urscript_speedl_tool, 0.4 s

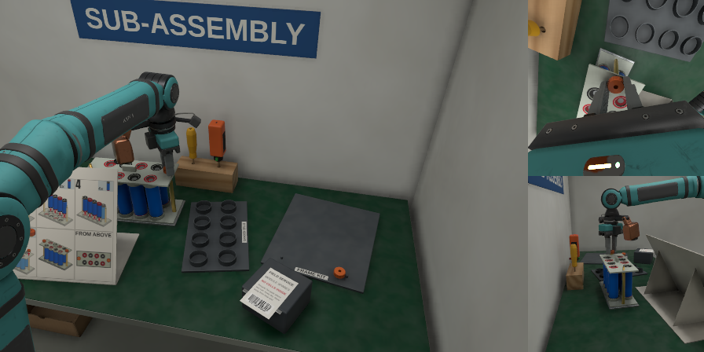R -248 622 908, -1 100 0, 48 0 -88, 27. Camera 1587, 1 58 82, 100 -2 0

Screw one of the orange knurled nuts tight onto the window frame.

speedl(in_tool([0.000, 0.000, 0.000, 0.01, 0.01, 2.01]), a=5)
rq_move(255)
